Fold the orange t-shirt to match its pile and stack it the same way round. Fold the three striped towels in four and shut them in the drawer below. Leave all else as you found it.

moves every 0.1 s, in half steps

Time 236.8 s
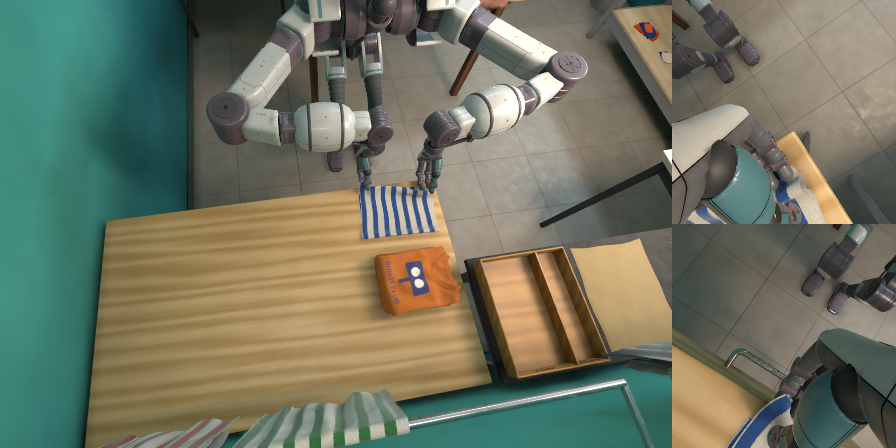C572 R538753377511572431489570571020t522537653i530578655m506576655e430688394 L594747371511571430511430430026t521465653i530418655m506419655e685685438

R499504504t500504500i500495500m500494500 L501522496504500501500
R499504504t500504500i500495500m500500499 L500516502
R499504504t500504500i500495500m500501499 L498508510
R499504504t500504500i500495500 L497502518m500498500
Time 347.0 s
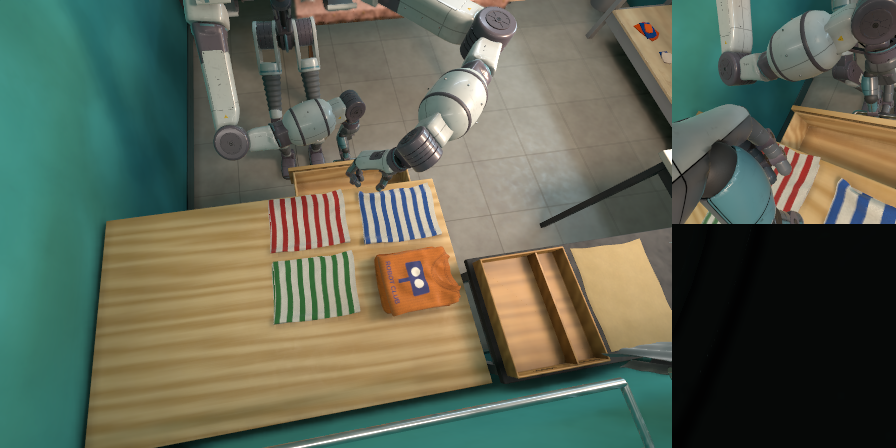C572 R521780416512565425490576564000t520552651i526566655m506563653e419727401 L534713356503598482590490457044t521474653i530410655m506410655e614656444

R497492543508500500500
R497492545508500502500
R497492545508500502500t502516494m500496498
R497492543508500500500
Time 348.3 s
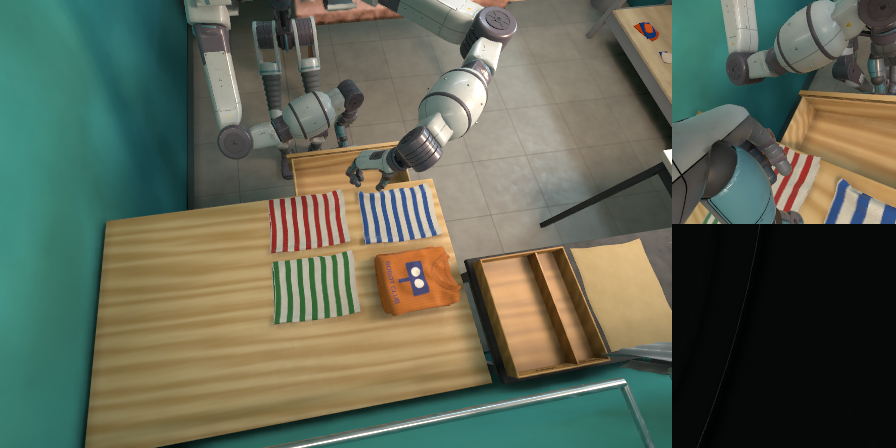C572 R519780430511572431489570571000t520552651i526566655m506562653e420732406 L534712356503598482590490457044t521474653i530410655m506410655e614656444

R498492533506500500500i503479492
R498490533
R498490533506500502500
R496490532
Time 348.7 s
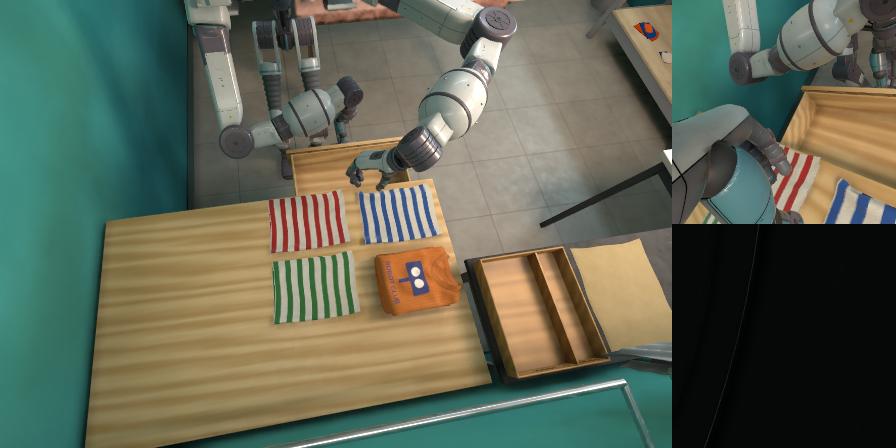C572 R518781436510574434489567573000t520552652i527566655m506562653e420734408 L534713356503598482590490457044t521474653i530410655m506410655e614656444

R499490523504498501500
hold
R500492506
hold
hold
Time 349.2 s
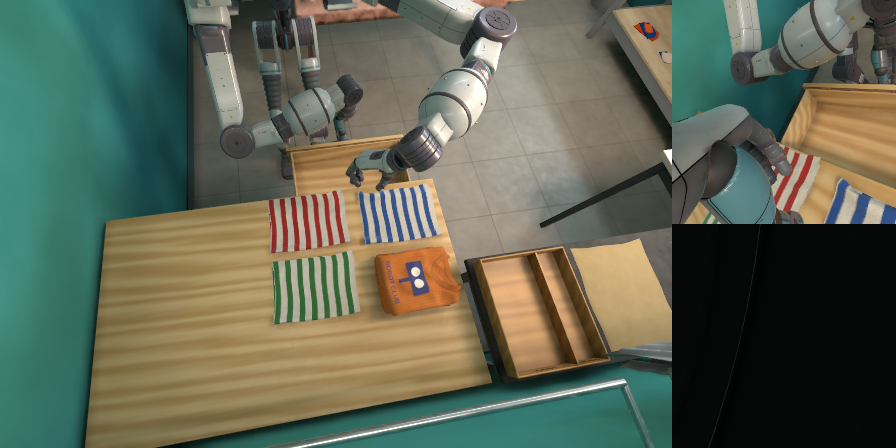C572 R517781438510575435488566574000t520552652i527566655m506562653e421734408 L534712356503598482590490457044t521474653i530410655m506410655e614656444

R499490516504500501500t501515494m501496497
R498490527506500500500
R496490532506500500500
R496490532
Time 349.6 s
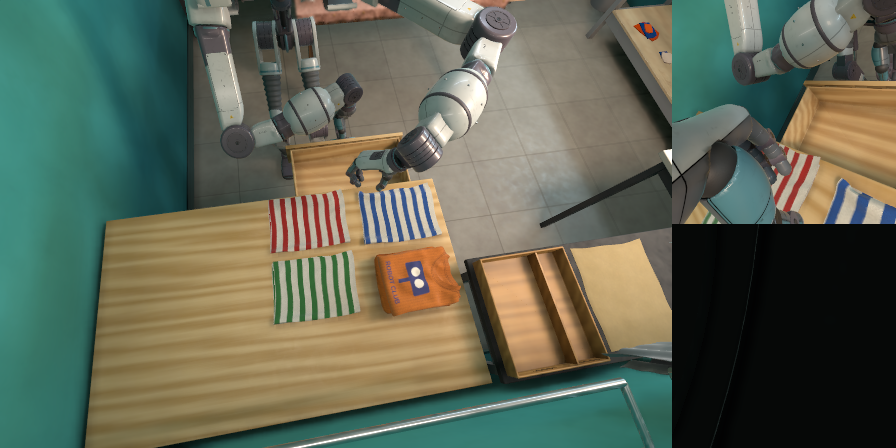C572 R517781441510577437488564576000t520552652i527566655m506562652e421736410 L534713356503598482590490457044t521474653i530410655m506410655e614656444

R496490532506498502500
R496490532506498502500
R497490522
hold
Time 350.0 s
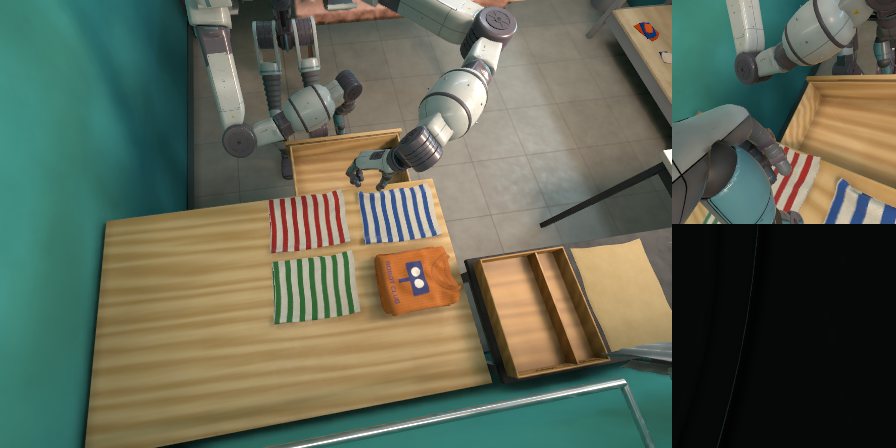C572 R516781446510578439488562577000t520552652i527566655m506562652e421737411 L534713356503598482590490457044t521474653i530410655m506410655e614656444

R500490506502500501500
hold
hold
R500490515
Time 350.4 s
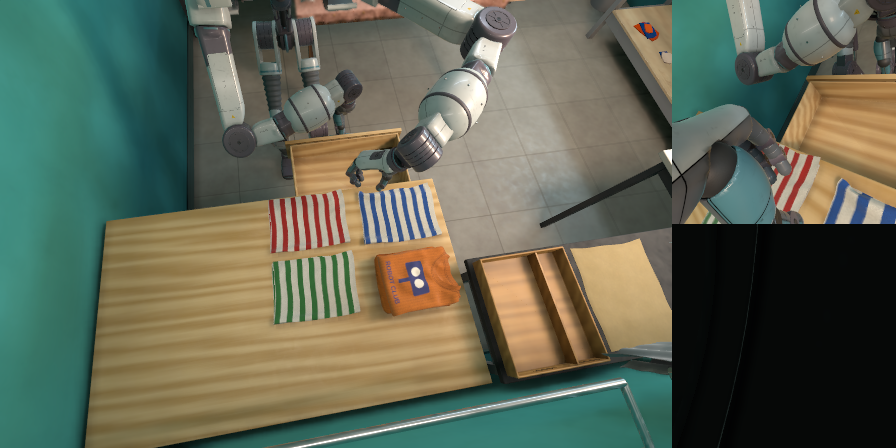C572 R516781446509579439488562578000t520552652i527566655m506562652e421737411 L534713356503598482590490457044t521474653i530410655m506410655e614656444

R497490524504500499500
R496490532
R496490532504498501500
R496490532504498501500
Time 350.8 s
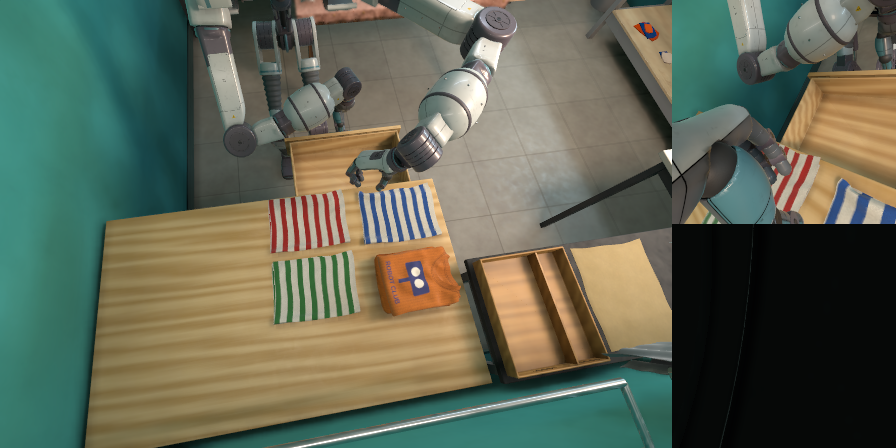C572 R516781450510580440488561579000t520552652i527566655m506562652e422739413 L534713356503598482590490457044t521474653i530410655m506410655e614656444

R497490529
R498490520504500501500
Rt501514495m500495497
hold
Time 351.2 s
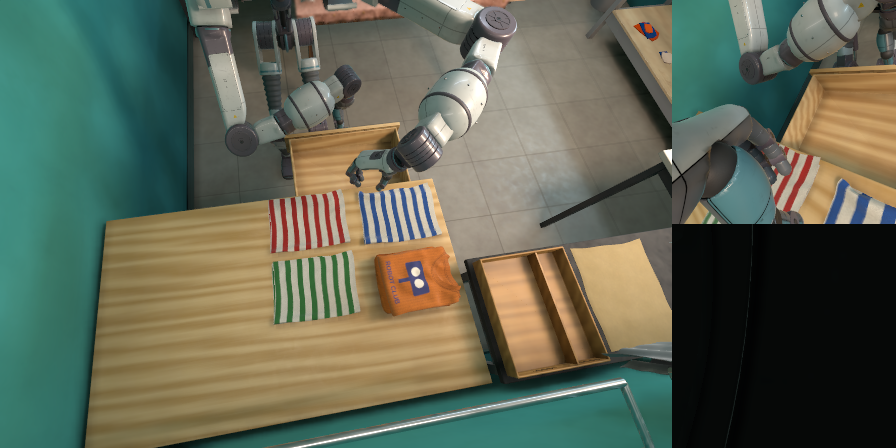C572 R515781453509581442487559580000t520551652i527566655m506562652e422740414 L534712356503598482590490457044t521474653i530410655m506410655e614656444

hold
Rt501507498i501489496m500498499
Rt500501500i500500501m501500500
Rt500499500m500501500
Ri499500499
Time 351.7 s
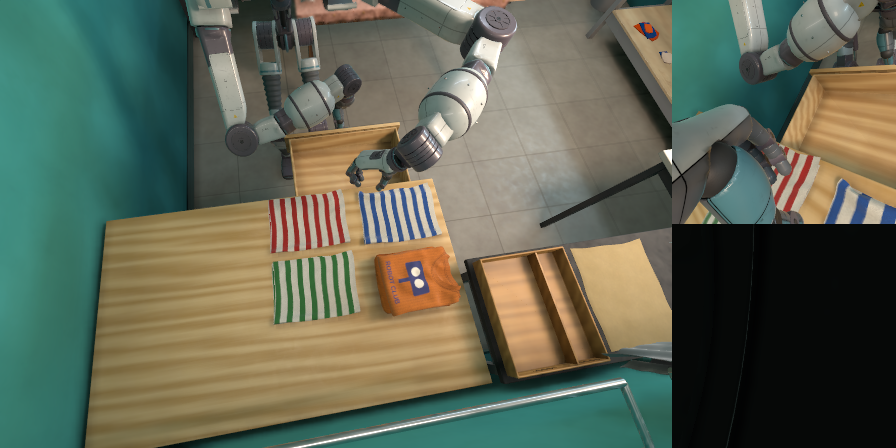C572 R515780454509581442487559580000t520549652i527570657m506565654e422740414 L534712356503598482590490457044t521474653i530410655m506410655e614656444

Ri500498499m500500499
Rt500500499i500499499m500500499
Rt500496500i500503499m500503499
Rt501489500i501510498m500510499
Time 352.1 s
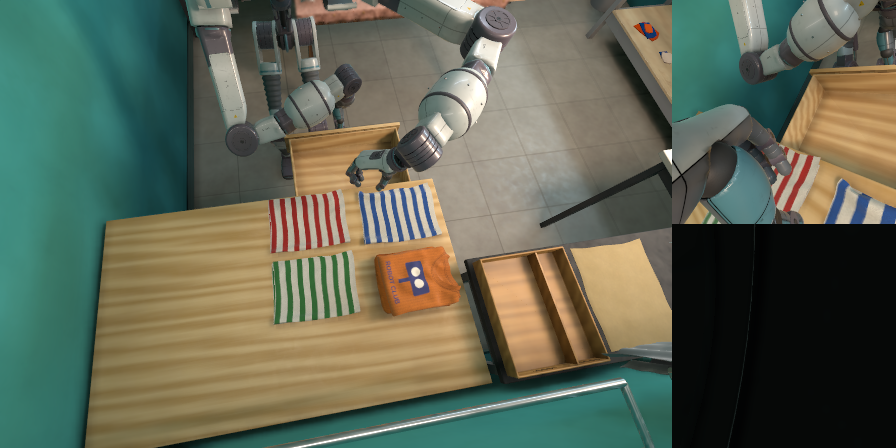C572 R515780454509581442487559580003t520547652i527571655m506569654e423740414 L534712356503598482590490457044t521474653i530410655m506410655e614656444

Rt501484501i501518499m501513499
Ri502512499m501516499
R500500500t500494501i502504500m500509501
Rt500495501i501498500m499502501
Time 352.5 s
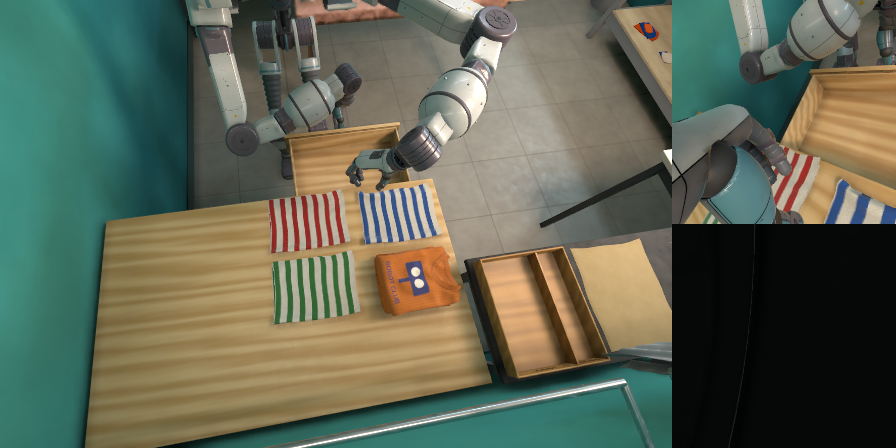C572 R515779455509581442487559580027t521536652i529584654m506585653e423740414 L534712356503598482590490457044t521474653i530410655m506410655e614656444

Rt500495501m499498501
Rt500494501i500498500
R500498500t500493501e502494492
R499492504e507486485 Le500492500
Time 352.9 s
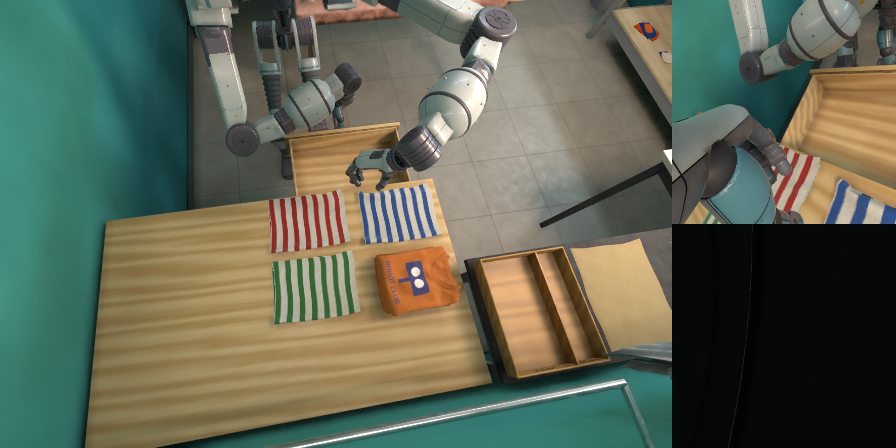C572 R515779455509581442487559580027t521535653i529582654m505583654e423739414 L534712356503598482590490457044t521474653i530410655m506410655e614656444

R498482508t500493501e514476475
R498476514t500494501e518474476
R498480514t500496501e515484486
Rt500502500
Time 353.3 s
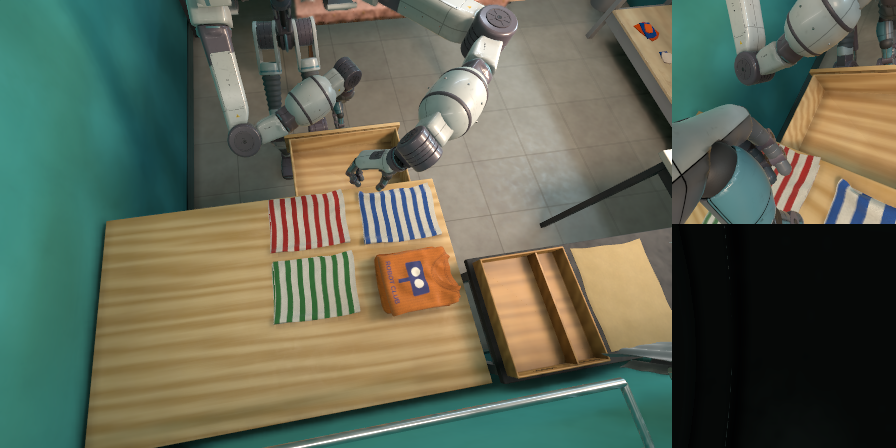C572 R515775457509581442487559580033t521528654i529582654m505583654e426735410 L534712356503598482590490457044t521474653i530410655m506410655e614655443

Rt500505500
R500500500
hold
R499498502t500499500i500503501m500502501
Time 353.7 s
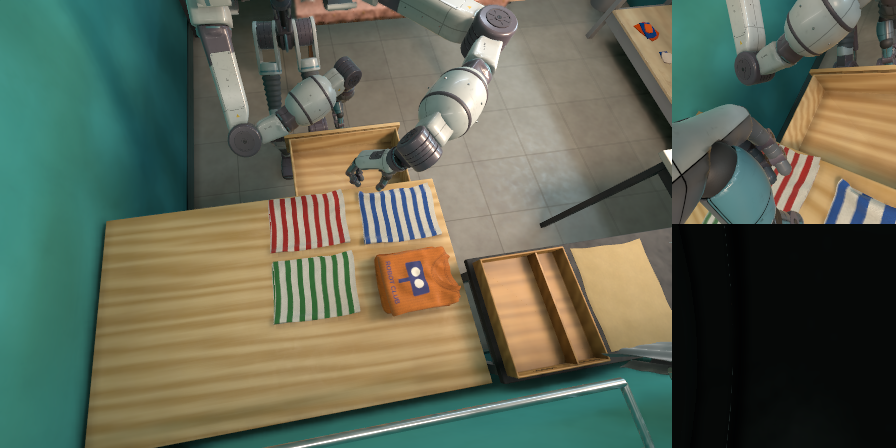C572 R515775457509581442487559580028t521533654i529582654m505583654e426735410 L534712356503598482590490457044t521474653i530410655m506410655e614655444

R498484514t500494500i500506501m500506501e513484485
R495468524t500493500i500508500m500507500e528464469
R495450517503504497500e530442451
R492440504508508496500e513442450
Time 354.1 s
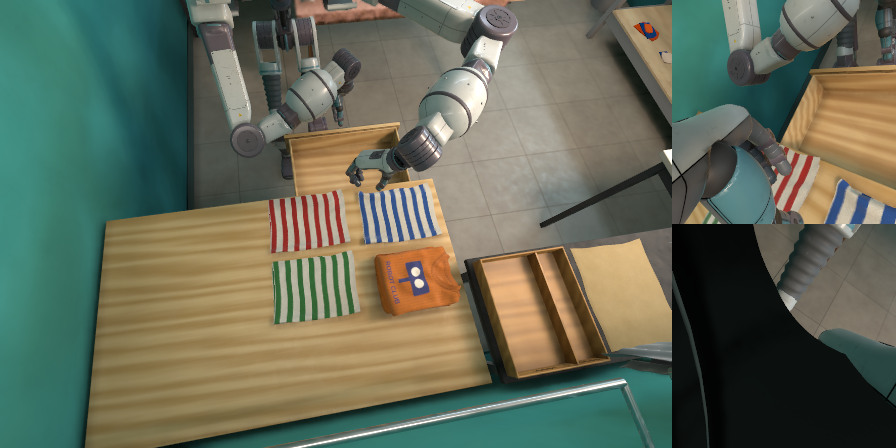C572 R514768461509581443489558581042t521527654i529590655m505589654e431729405 L534712356503598482590490457044t521474653i530410655m506410655e614655443

R486432483512512495500e492432443
R477430472514514496500e470438449
R471430460514514494500e448454459
R466432454513514493500
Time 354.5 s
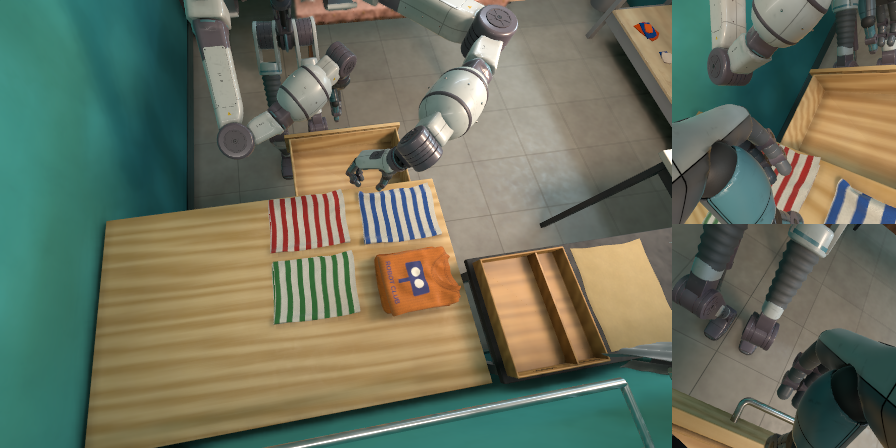C572 R509754456508586450499551586043t521526654i529590655m505590654e426718395 L534712356503598482590490457044t521474653i530410655m506410655e614655444

R462434446513514493500
R461436444512514495500
R463444443512514495500
R465452443512516495500 L500500500502498501500
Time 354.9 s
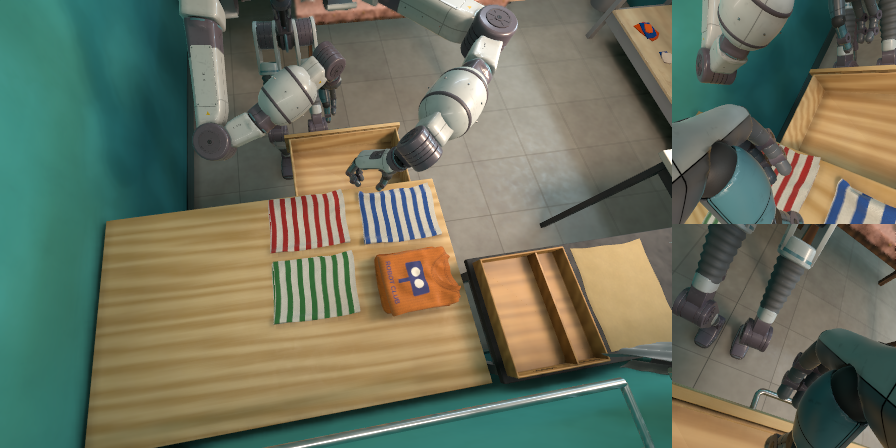C572 R502742445507590457509543590043t521526654i529590655m505590654e411713391 L534712356503598482590490457044t521474653i530410655m506410655e614655444

R468460442512520495500 L496502501502496501500
R470462441510524495500 L491502501502492501500
R471464437510526495500 L484504504503488503500
R471466432511526493500 L480504504503486503500
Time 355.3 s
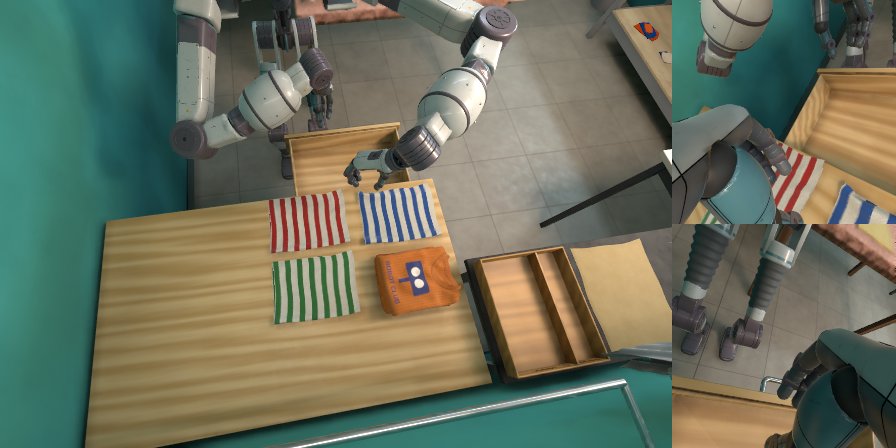C572 R496734433504593463525535590043t521526654i529590655m505590654e396710390 L532713357503599485592492463044t521474653i530410655m506410655e614656444

R471468430511526493500 L476506503503484503500
R470468428510526495500 L476508503503484503500
R471468424510526495500 L476508503505484504500
R472470420510528495500 L476510503505484504500
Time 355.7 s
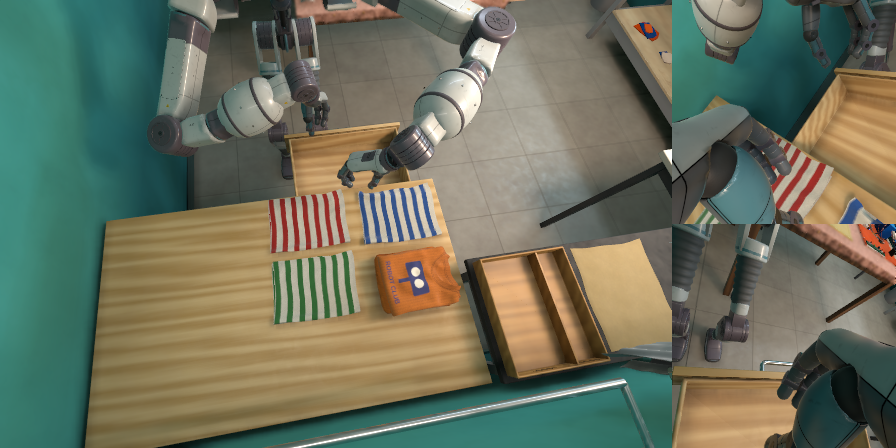C572 R490728419503595470543526587043t521526654i529590655m505590654e381706391 L527714358502599488596494473044t521474653i530410655m506410655e614657444

R472474420510528495500 L472510502503484503500
R473476418510526495500 L472512502503484503500e499498497
R477478420510526495500 L473510500503484503500
R479480418508526494500 L473510500503484503500
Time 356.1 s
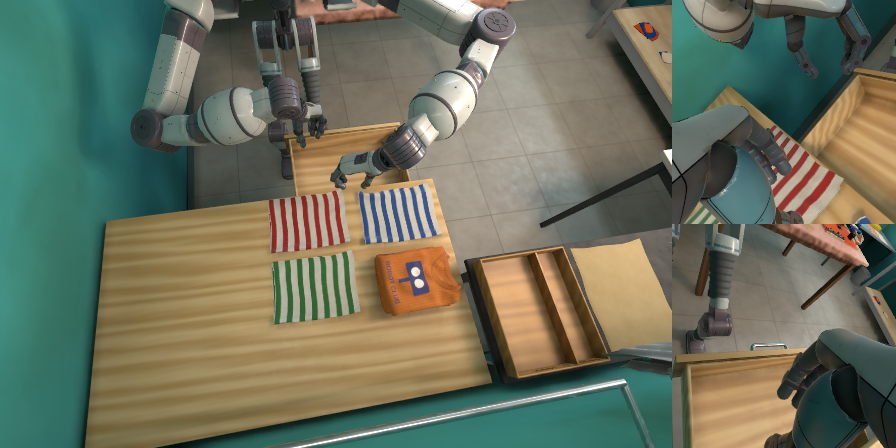C572 R485723403501597477559518579043t521526654i529590655m505590654e369704393 L521716358502600491599496484044t521474653i530410655m506410655e614657443

R484484417508526494500 L470512501503484503500
R486486418510526495500e477506514 L470514501503484503500
R489490419510526495500e488512513 L469514499503484503500
R493494420510526495500 L469514499503484503500
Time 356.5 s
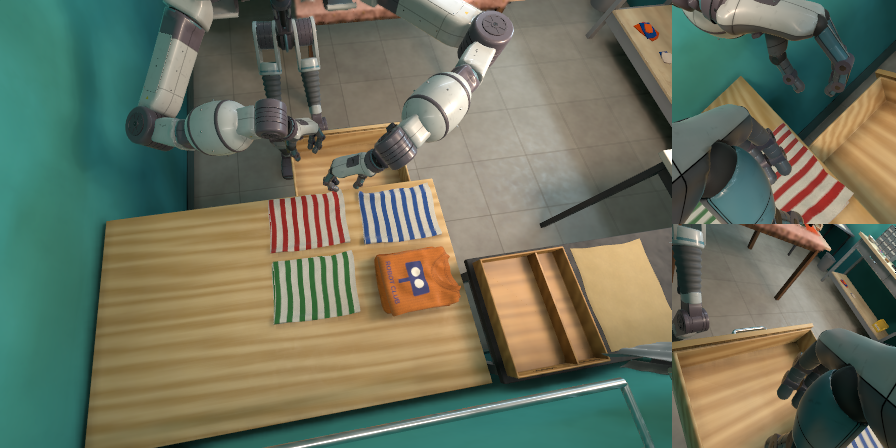C572 R482720387501599484573510568043t521526654i529590655m505590654e365704395 L515719358501600494600498495044t521474653i530410655m506410655e613658442

R498498420508524496500 L465514500504488501500
R501500421506522495500 L463514499502490501500
R504504420505522497500 L459516498502492501500
R505508416504522499500 L457516497501492503500e485502481
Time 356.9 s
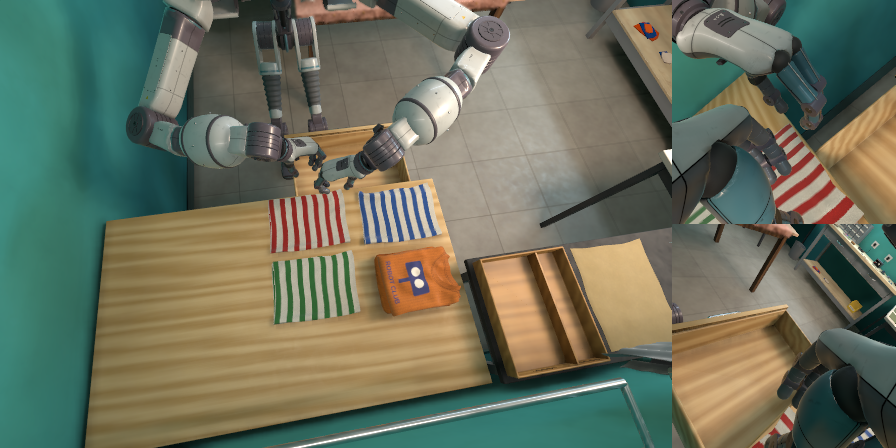C572 R482721371502599490583504556043t521526654i529590655m505590654e365704395 L508722358501600496600499503044t521474653i530410655m506410655e610659438

R508510413504522501500 L453518498501494503500
R509512411503520499500 L451520497502492501500
R508514413503520499500 L451522497502492501500
R511516405506524502500 L439524506500496500500
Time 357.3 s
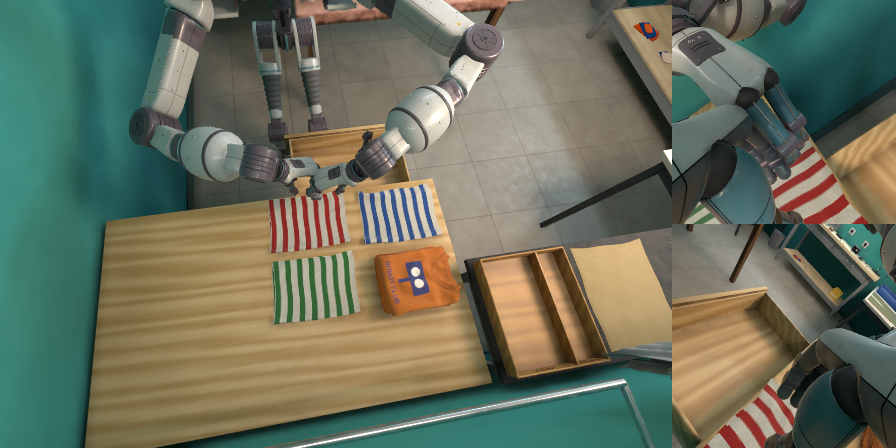C572 R483723356504599490588501547044t521526654i529590655m509591654e367704395 L501726353496600502599503512040t521474653i528417653m506410655e607661434

R500500500500500500500t500501500i500498500m498499500 L500500500500500500500i502494501
R500496515501498503500m497498500 L501496509495504496500i502488502
Rm496497500 Li503485502
Rm497501501 Li503486502
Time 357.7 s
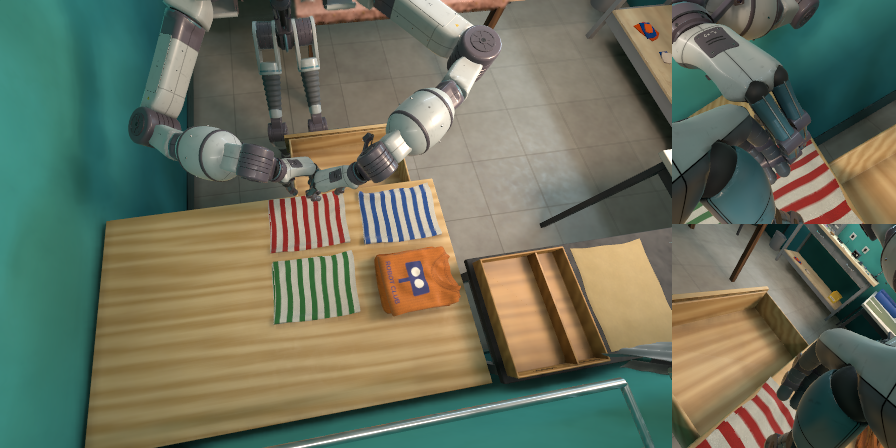C572 R482723357506599488587501549040t521527654i529589654m508587654e366705396 L501725354495600503599505513043t521474653i528411654m506410655e606663434

Rm497501500 L499504502i504492501
Rm496502500 Li504492501
R501498496t500499500i500502500m496504500 L510500503
R499498497m497504501 L530498503
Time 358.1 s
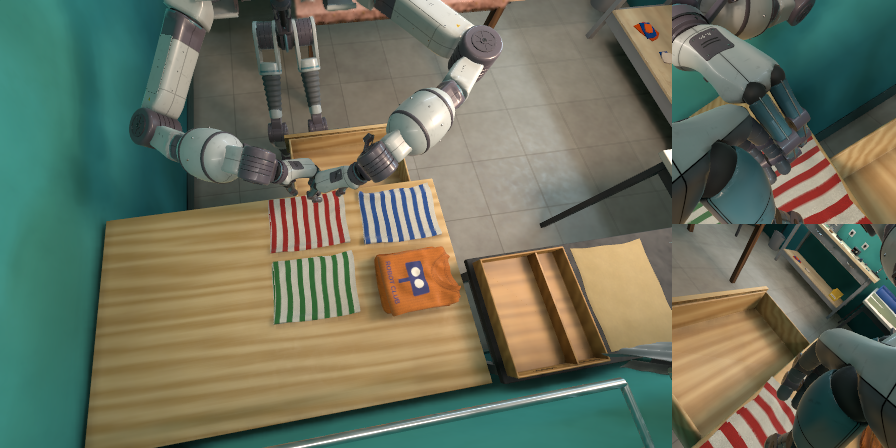C572 R482723357504599490587501548042t521527654i529589654m505590654e367705395 L503726352496600502599504513046t521474653i530407655m506410655e606663434

R497498497m498504501 L549500503i503495500
R495500496 L557500505e523494528
R496500484501506503500m500498499 L558502509499502497500i501503500
R499502468505512506500m500497499 L554504515497500495500i500504500
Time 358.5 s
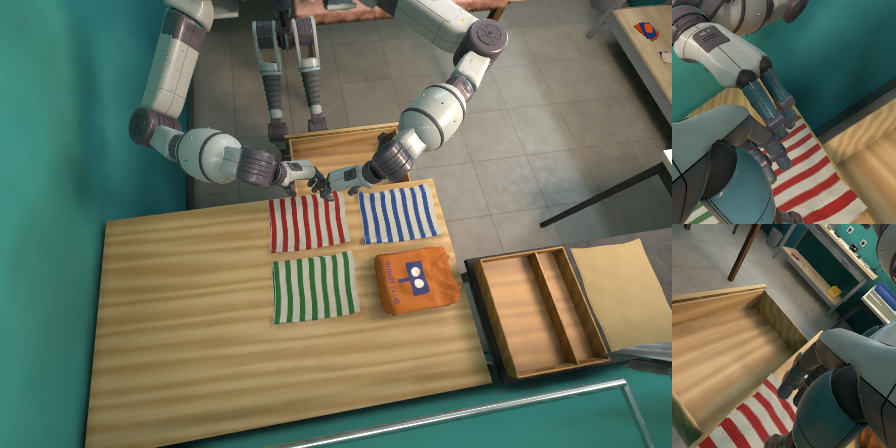C572 R481723354503599490589502546045t521526654i529590655m504592655e366704395 L514726354497600501599503512047t521474653i532404655m506410655e611662439

R505506449506518506500m501498499 L548508521496498492500i499505500
R509514436507522504500m502498500 L547512529496496492500i498505499
R509512438504520501500m502499500 L534512525497496495500
R508508454502514501500 L519506514
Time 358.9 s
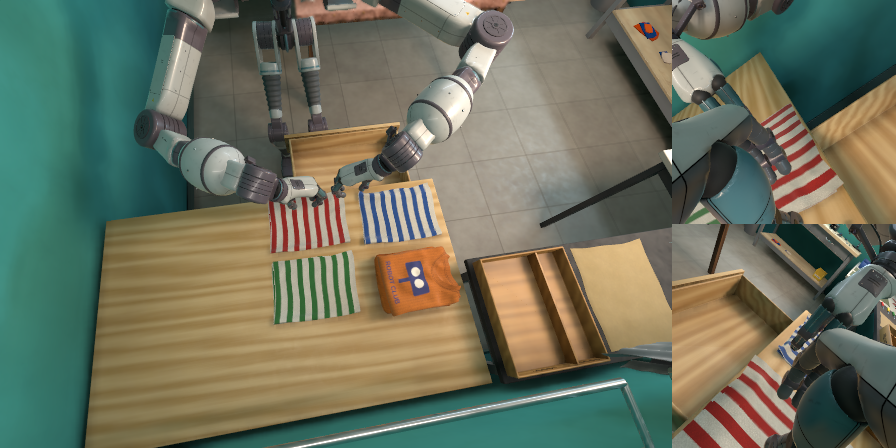C572 R483725343500600495594502534044t521526654i529590655m506590654e371703392 L522728359501600498599499515044t521474653i530409654m506410655e616662447

R507504464502510501500 L492502504e497494495
R505508462503508499500 L471500497e492492485
R507512458503510499500e516492490 L453504498
R509514459502510501500 L440506498
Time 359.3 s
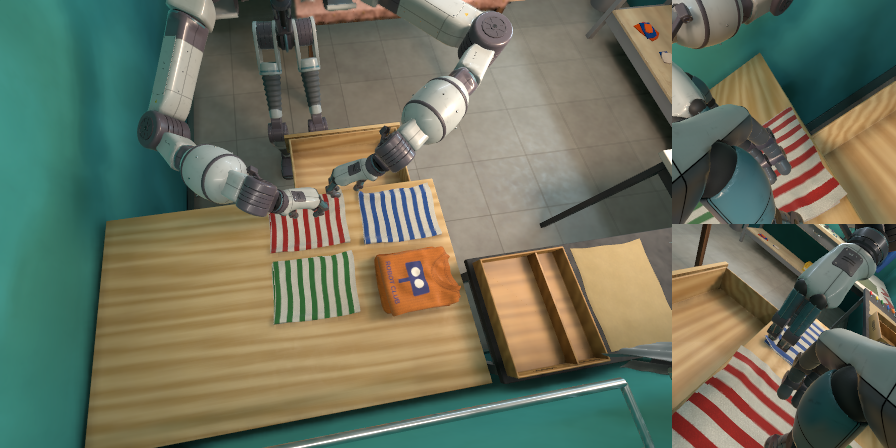C572 R484727335500600498596501528044t521526654i529590655m506590654e375702391 L516728358501600498599499515044t521474653i530410654m506410655e615661445

R509514463502510501500 L435508499
R508518467502510501500 L435512499
R505520470502510501500 L438516498
R506520473502510501500 L440518496e475504467
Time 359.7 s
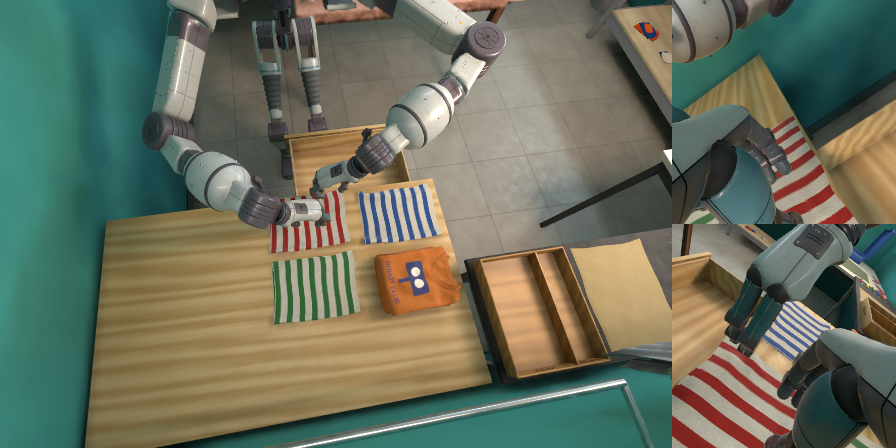C572 R486731329499600500598501521044t521526654i529590655m506590654e379702389 L503731358502600499599499515044t521474653i530410654m506410655e609663438

R505522476503508499500 L444520497
R504524480502508501500 L449520497
R503526484500506500500 L451522495
R504530487500504500500 L453524496
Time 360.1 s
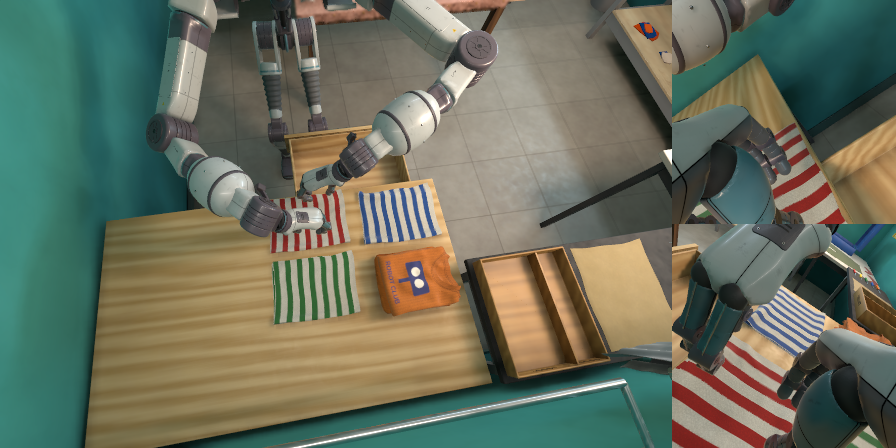C572 R486736325499600502599501517044t521526654i529590655m506590654e381703389 L492735357502600499599499515044t521474653i530410654m506410655e604664431

R504534489498504499500 L456532495
R504538489 L460538494e472514475
R502536492500502500500 L468540494
R502530494500502500500 L476534497
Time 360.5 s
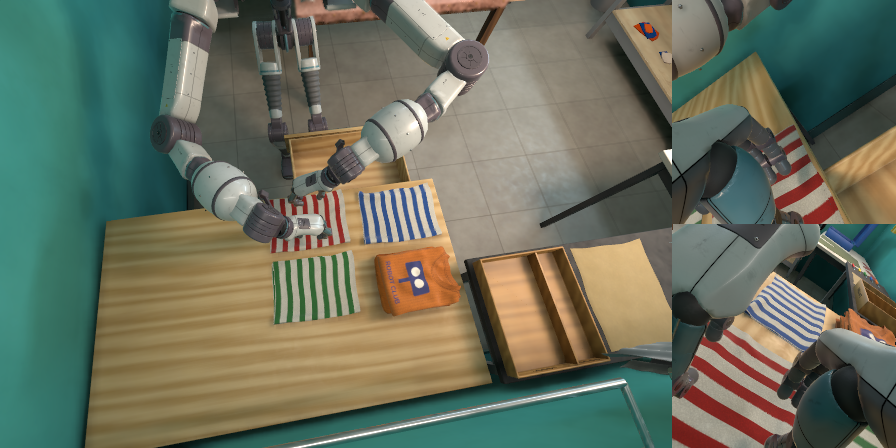C572 R487743323499600502599501515044t521526654i529590655m506590654e383705390 L485742356502600499599499515044t521474653i530410654m506410655e598667426

R501518498 L485524500
R500506500
hold
hold
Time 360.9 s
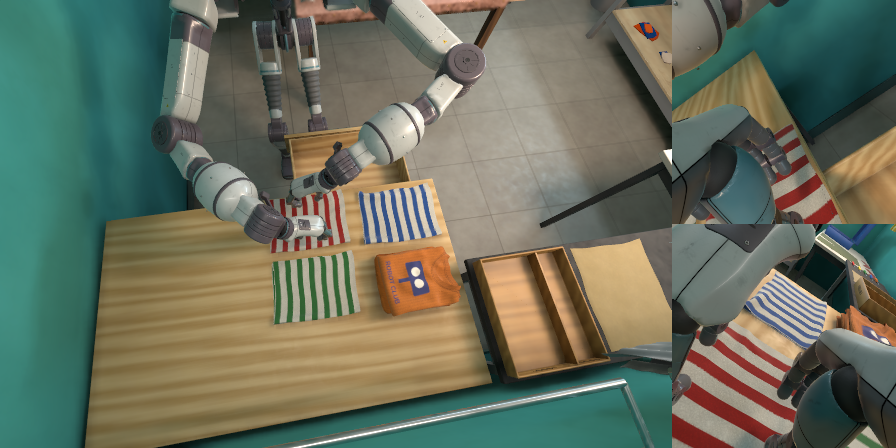C572 R487744323499600501599501514044t521526654i529590655m506590654e383706390 L484744356501600499599499515044t521474653i530410654m506410655e597669425

L501500498
R500502500 L501502498
R500506500 L501506498
R500512500501500498500 L498512499
